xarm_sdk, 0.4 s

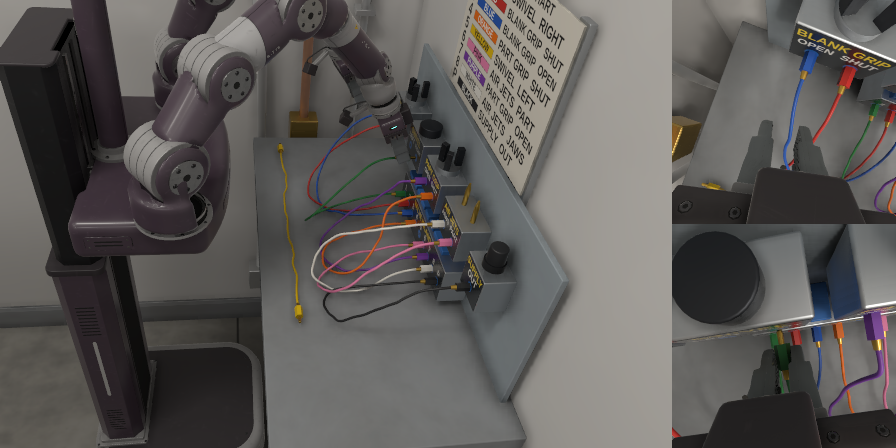R 532 80 180, 43 0 -90, 1 -100 1, 14. L 460 274 221, 42 8 -91, 17 -98 0, 24. Base. Camera 175 -955 888, 16 74 -65, 99 -13 9
right.set_servo_cartesian([531.5, 80.1, 180.1, 179.4, -25.3, 1.0])
right.set_gripper_position(131)
left.set_servo_cartesian([459.9, 274.1, 220.9, -179.8, -25.0, 10.0])
left.set_gripper_position(213)
base.move(0.0, 0.0, 0.0)

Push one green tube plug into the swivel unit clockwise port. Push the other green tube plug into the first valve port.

right.set_servo_cartesian([541.9, 79.7, 180.3, 179.7, -25.6, 0.9])
right.set_gripper_position(4)
left.set_servo_cartesian([459.6, 273.9, 221.0, -179.8, -25.0, 10.0])
base.move(-0.1, 0.0, 0.0)
